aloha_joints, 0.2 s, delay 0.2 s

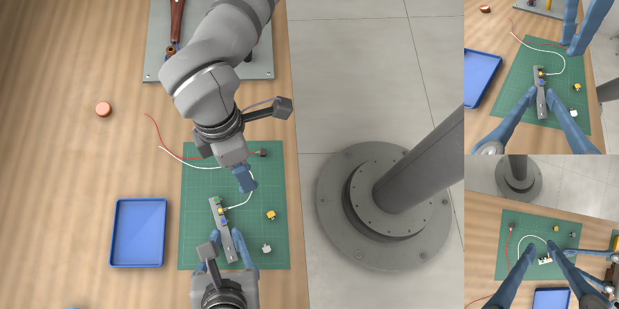R joints 71 13 -71 66 -133 110 11, 589 -4 84, -15 23 -96, -3 97 24, 24. L joints 69 16 -81 33 -87 93 -125, 651 83 21, -17 -67 -72, -97 23 2, 20. Camera 648 193 696, -8 -37 -93, -96 29 -3
[1.210, 0.278, -1.405, 0.568, -1.516, 1.626, -2.175, 0.16, 1.236, 0.221, -1.237, 1.149, -2.329, 1.928, 0.190, 0.20]

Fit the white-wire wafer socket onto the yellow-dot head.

[1.295, 0.186, -1.525, 0.488, -1.643, 1.618, -2.161, 0.15, 1.242, 0.325, -1.227, 1.350, -2.314, 1.988, 0.263, 0.20]
